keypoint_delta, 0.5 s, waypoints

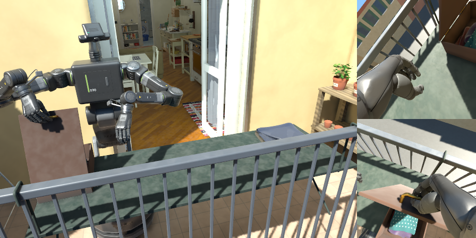R -626 465 1070, 33 86 39, 25 32 -91, 0, tips 17 42 123, 22 55 125, 4 48 123, -13 48 122, -28 51 109. L -321 646 1169, 0 100 0, 17 0 99, 21, tips 15 -29 124, 21 -65 125, 4 -64 125, -12 -65 122, -27 -67 109. Base. Camera 1623, -2 42 91, 100 4 0

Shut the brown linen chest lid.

R527499454496501502497501503t501514495i498484493m500499499r500500500l500500500 L500500500501500504499500495t500500500i500499500m500500500r500500500l500500500 B463506479
